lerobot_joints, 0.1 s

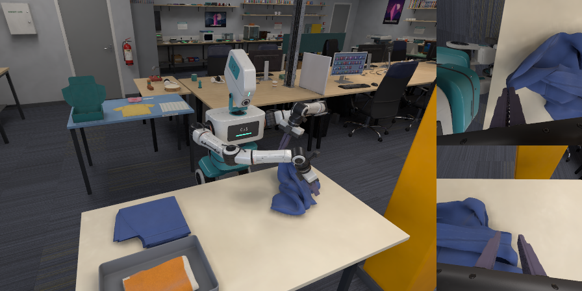R joints 89 -7 -77 48 -84 72 -26, 558 177 858, 4 51 -86, 98 -18 -5, 39. L joints 120 61 -90 128 -49 92 2, 276 175 946, -15 -24 -96, 92 33 -22, 3. Torso joints 215. Base. Camera 1289 -700 1635, -80 38 -46, 42 91 1
{"right_j1.pos": 88.5, "right_j2.pos": -7.0, "right_j3.pos": -76.7, "right_j4.pos": 47.9, "right_j5.pos": -84.0, "right_j6.pos": 72.4, "right_j7.pos": -26.3, "right_grip.pos": 30, "left_j1.pos": 120.2, "left_j2.pos": 61.2, "left_j3.pos": -89.6, "left_j4.pos": 127.5, "left_j5.pos": -49.0, "left_j6.pos": 91.8, "left_j7.pos": 1.6, "left_grip.pos": 2, "t1.pos": 215.1, "forward.pos": 0.0, "left.pos": 0.0, "turn_left.pos": 0.0}

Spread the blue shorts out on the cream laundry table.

{"right_j1.pos": 86.6, "right_j2.pos": -9.6, "right_j3.pos": -77.6, "right_j4.pos": 44.5, "right_j5.pos": -84.9, "right_j6.pos": 70.1, "right_j7.pos": -27.9, "right_grip.pos": 28, "left_j1.pos": 120.1, "left_j2.pos": 61.2, "left_j3.pos": -89.6, "left_j4.pos": 127.4, "left_j5.pos": -48.9, "left_j6.pos": 91.9, "left_j7.pos": 1.6, "left_grip.pos": 0, "t1.pos": 215.1, "forward.pos": 0.0, "left.pos": 0.0, "turn_left.pos": 0.0}
